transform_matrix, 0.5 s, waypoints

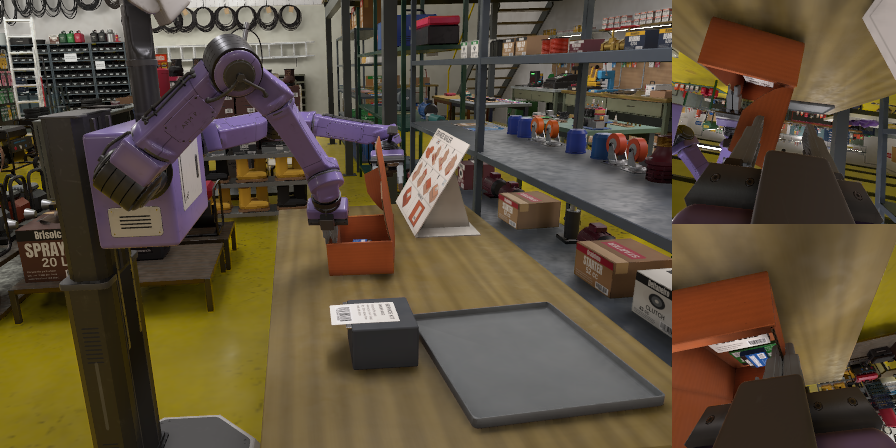R 453 28 70, 7 49 -87, -99 13 0, 6. L 620 200 165, -9 -85 -52, 99 -11 2, 56. Base. Camera 427 -1260 486, 3 96 -28, 100 -4 -3
right matrix: -0.108 -0.992 0.068 0.453 -0.860 0.128 0.495 0.028 -0.499 -0.004 -0.866 0.070; gripper: 0.006
left matrix: 0.071 0.994 -0.087 0.620 0.516 -0.112 -0.849 0.200 -0.854 0.015 -0.521 0.165; gripper: 0.056
base: 0.000 0.000 0.000

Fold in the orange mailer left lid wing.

right matrix: -0.109 -0.992 0.063 0.455 -0.858 0.126 0.497 0.028 -0.501 0.000 -0.865 0.063; gripper: 0.000
left matrix: 0.045 0.992 -0.118 0.617 0.343 -0.126 -0.931 0.137 -0.938 0.002 -0.346 0.166
